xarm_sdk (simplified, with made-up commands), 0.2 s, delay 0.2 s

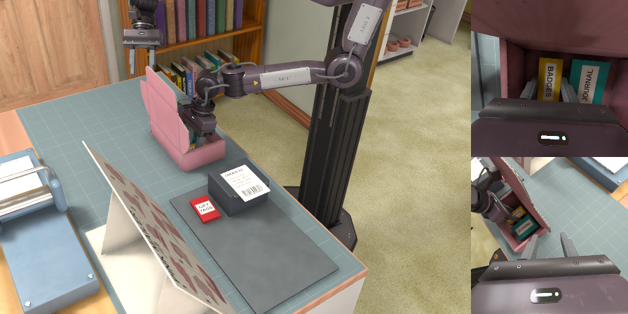R 548 -193 1042, 32 54 -78, 83 -55 -3, 44. L 495 24 879, 26 1 -97, 3 -100 -1, 45. Base. Camera 962 981 1711, -42 -65 -63, -85 52 4
right.set_servo_cartesian([547.5, -192.9, 1041.9, -177.6, -38.7, 55.1])
right.set_gripper_position(342)
left.set_servo_cartesian([495.4, 24.2, 879.1, -179.6, -15.0, 1.7])
left.set_gripper_position(351)
base.move(0.0, 0.0, 0.0)

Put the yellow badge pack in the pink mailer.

right.set_servo_cartesian([547.4, -193.0, 1041.8, -177.6, -38.7, 55.2])
left.set_servo_cartesian([494.9, 24.4, 878.6, -179.8, -15.1, 1.7])
left.set_gripper_position(436)
